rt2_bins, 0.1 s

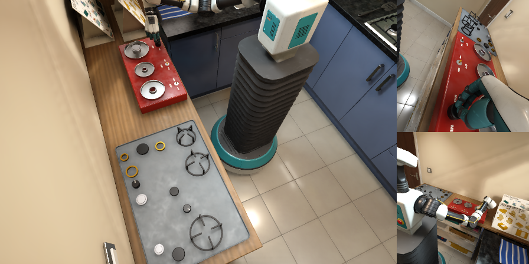R 467 -469 1015, 0 0 -100, 35 94 0, 0, tips 16 45 121, 23 53 124, 6 52 123, -10 40 64, -21 39 57. Base. Camera 758 676 1975, -21 -44 -87, -90 44 0

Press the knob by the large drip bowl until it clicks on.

0 127 128 125 128 128 128 239 128 128 128 128 128 128 128 128 128 128 128 128 128 128 128 128 128 128
